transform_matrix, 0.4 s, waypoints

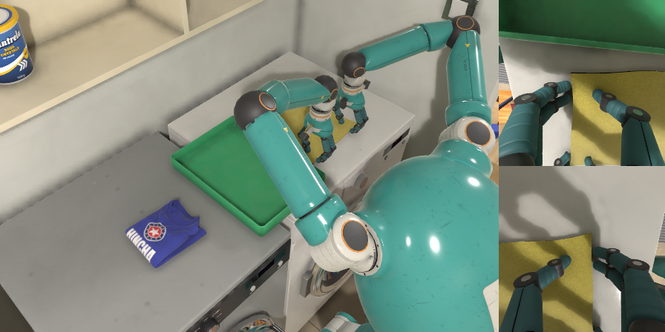R 449 -233 19, 1 -12 -99, -99 -11 0, 32, tips 0 -25 146, 12 24 147, -12 24 147. L 428 -61 18, 1 0 -100, 99 13 1, 32, tips 0 24 145, 12 -24 147, -12 -24 146. Base. Camera -213 726 1003, 53 -44 -72, -65 -76 -1
right matrix: 0.113 -0.994 0.015 0.449 -0.987 -0.114 -0.116 -0.233 0.117 -0.001 -0.993 0.019; gripper: 0.032; thumb: 0.000 -0.025 0.146; index: 0.012 0.024 0.147; middle: -0.012 0.024 0.147
left matrix: -0.128 0.992 0.014 0.428 0.992 0.128 0.003 -0.061 0.001 0.014 -1.000 0.018; gripper: 0.032; thumb: 0.000 0.024 0.145; index: 0.012 -0.024 0.147; middle: -0.012 -0.024 0.146
base: 0.000 0.000 0.000

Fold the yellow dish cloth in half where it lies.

right matrix: 0.105 -0.994 0.007 0.449 -0.987 -0.105 -0.122 -0.234 0.123 0.006 -0.992 0.016; gripper: 0.029; thumb: 0.000 -0.022 0.145; index: 0.012 0.022 0.146; middle: -0.012 0.023 0.146
left matrix: -0.128 0.992 0.012 0.428 0.992 0.128 0.004 -0.061 0.002 0.012 -1.000 0.015; gripper: 0.028; thumb: 0.000 0.022 0.145; index: 0.012 -0.021 0.146; middle: -0.012 -0.021 0.146
